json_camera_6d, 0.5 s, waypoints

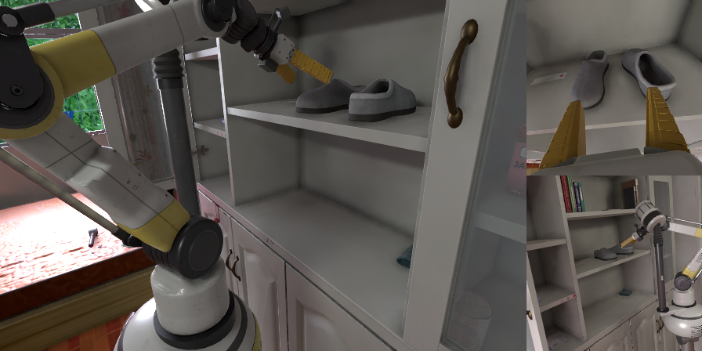R 128 -257 783, 72 28 64, 59 25 -77, 111. Camera 603, -6 -94 -34
{"arm": {"position": [0.128, -0.257, 0.783], "rotation": [0.370, -0.929, -0.014, 0.590, 0.246, -0.769], "gripper": 0.111}}

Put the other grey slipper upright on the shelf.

{"done": true}
